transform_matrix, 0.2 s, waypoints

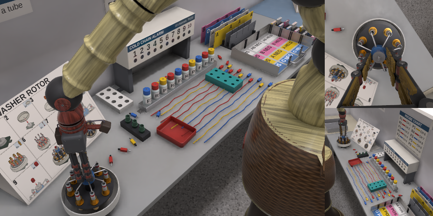R 607 339 161, 0 0 -100, -51 86 0, 36. Base. Camera 189 764 871, 29 -70 -65, -93 -38 0
matrix: -0.858 -0.514 0.001 0.607 -0.514 0.858 0.001 0.339 -0.001 0.000 -1.000 0.161; gripper: 0.036
base: 0.000 0.000 0.000

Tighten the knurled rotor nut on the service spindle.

matrix: -0.501 -0.865 -0.001 0.606 -0.865 0.501 -0.001 0.339 0.001 0.000 -1.000 0.161
